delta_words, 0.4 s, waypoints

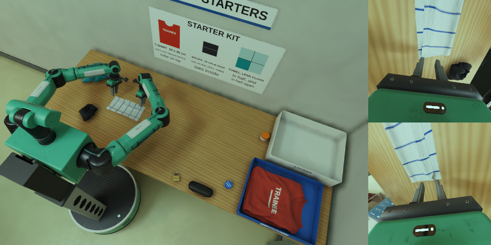R -266 1421 931, -18 91 -36, 46 40 79, 28. L -477 1420 1021, -17 91 -37, -47 -41 -79, 29. Base. Camera 2303, 2 88 48, 100 -3 0

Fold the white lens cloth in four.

R left 1 up 14 near 1 tipaway 5 cw 3 tipright 4 L left 1 up 14 near 2 tipaway 5 cw 3 tipright 4 B500500500
